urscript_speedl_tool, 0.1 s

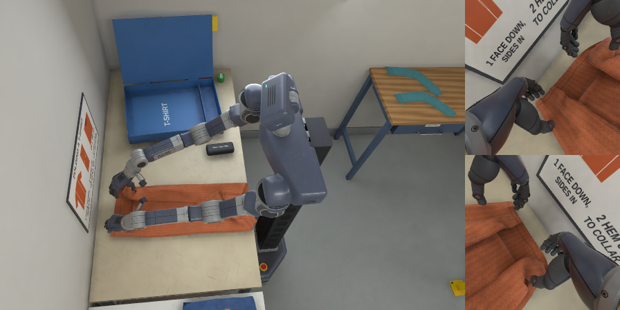R -360 1610 779, 5 100 2, -88 5 -48, 62, tips 15 8 124, 21 85 125, 4 85 125, -13 85 122, -27 88 109. L -350 1612 606, -1 100 0, 96 1 -27, 62, tips 15 -9 124, 21 -85 125, 4 -86 125, -12 -86 122, -27 -85 110. Base. Camera 2462, 8 84 53, 100 -10 0

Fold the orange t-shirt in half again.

speedl(in_tool([0.000, 0.000, 0.000, 0.00, 0.00, 0.00]), a=5) # right
rq_move(90) # right
set_thumb([0.000, 0.000, 0.000]) # right
set_index([0.000, 0.000, 0.000]) # right
set_middle([0.000, 0.000, 0.000]) # right
set_ring([0.000, 0.000, 0.000]) # right
set_little([0.000, 0.000, 0.000]) # right
speedl(in_tool([0.000, 0.000, 0.000, 0.00, 0.00, 0.00]), a=5) # left
rq_move(91) # left
set_thumb([0.000, 0.000, 0.000]) # left
set_index([0.000, 0.000, 0.000]) # left
set_middle([0.000, 0.000, 0.000]) # left
set_ring([0.000, 0.000, 0.000]) # left
set_little([0.000, 0.000, 0.000]) # left
set_base([0.000, 0.000, 0.00])
